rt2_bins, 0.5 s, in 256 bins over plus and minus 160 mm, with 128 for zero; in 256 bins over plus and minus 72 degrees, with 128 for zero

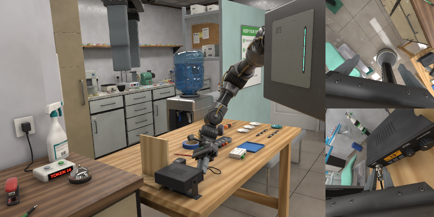R 318 -350 64, 28 79 -54, 67 -57 -48, 18. L 497 301 535, 0 0 -100, 0 -100 0, 110. Base. Camera 445 682 535, 2 -98 -19, -100 -1 -5

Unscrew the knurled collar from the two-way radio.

0 128 129 129 82 79 139 255 128 128 128 128 128 128 0 128 128 128
